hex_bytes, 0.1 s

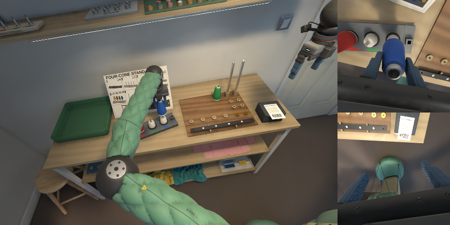R 497 431 551, 0 100 0, 92 0 40, 110. L -120 668 661, 0 100 0, 98 0 19, 46. Base. Camera 855, -8 75 66, 99 11 0

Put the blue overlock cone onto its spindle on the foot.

8068088048008008000007FF7F3801800800800AA6800800800
